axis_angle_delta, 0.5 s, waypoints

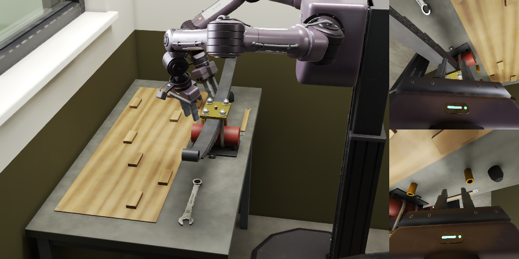R 462 -286 80, -42 17 -89, -35 -93 -1, 34. L 466 132 189, -19 -23 -95, 79 -62 -1, 33. Base. Camera 134 1668 988, 18 -86 -48, -98 -20 -1

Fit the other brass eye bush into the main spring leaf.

right position: -0.7 -4.6 0.2; rotation: -0.22 -0.34 0.92 3.4
left position: 3.2 -10.6 -4.0; rotation: -0.60 0.33 -0.73 3.2; gripper: 3.2
base: 0.1 0.0 0.0
